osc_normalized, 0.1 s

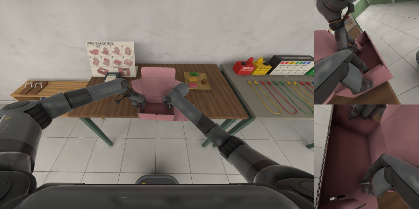R 593 -84 811, -3 -23 -97, 65 74 -19, 0, tips 10 32 123, 23 43 122, 6 45 64, -14 43 55. L 561 110 840, 0 -3 -100, -3 100 -3, 1, tips 16 -29 123, 24 -50 124, 6 -45 64, -13 -42 57. Base. Head 0 52. Camera 119 1 1426, 63 0 -78, 0 -100 0

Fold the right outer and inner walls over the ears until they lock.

[0.000, 0.000, 0.000, 0.000, 0.000, 0.000, 1.00, 0.000, 0.000, 0.000, 0.000, 0.000, 0.000, 0.000, 0.000, 0.000, 0.000, 0.000, 0.000, 0.000, 0.000, 0.000, 0.000, 0.000, 0.000, 1.00, 0.000, 0.000, 0.000, 0.000, 0.000, 0.000, 0.000, 0.000, 0.000, 0.000, 0.000, 0.000, 0.000, 0.000, 0.000, 0.000, 0.000]
